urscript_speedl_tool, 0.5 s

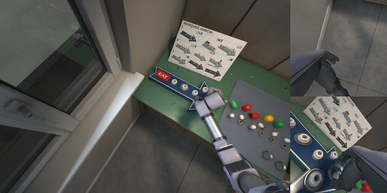R 400 831 311, 15 99 -7, 43 0 91, 48, tips 14 15 124, 23 77 126, 5 78 126, -12 42 56, -28 39 51. L -158 1073 -441, 30 61 -73, 20 -79 -58, 96, tips 15 12 123, 26 -105 124, 5 -106 125, -16 -106 122, -40 -102 103. Base. Camera 1733, 0 93 36, 100 0 0

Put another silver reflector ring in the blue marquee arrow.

speedl(in_tool([0.142, 0.058, -0.007, -0.05, -0.05, -0.24]), a=5) # right
rq_move(168) # right
set_thumb([0.000, 0.000, 0.000]) # right
set_index([0.000, 0.000, 0.000]) # right
set_middle([0.000, 0.000, 0.000]) # right
set_ring([0.000, 0.000, 0.000]) # right
set_little([0.000, 0.000, 0.000]) # right
speedl(in_tool([0.000, 0.000, 0.000, 0.00, 0.00, 0.00]), a=5) # left
rq_move(0) # left
set_thumb([0.000, 0.000, 0.000]) # left
set_index([0.000, 0.000, 0.000]) # left
set_middle([0.000, 0.000, 0.000]) # left
set_ring([0.000, 0.000, 0.000]) # left
set_little([0.000, 0.000, 0.000]) # left
set_base([0.000, 0.000, 0.000])
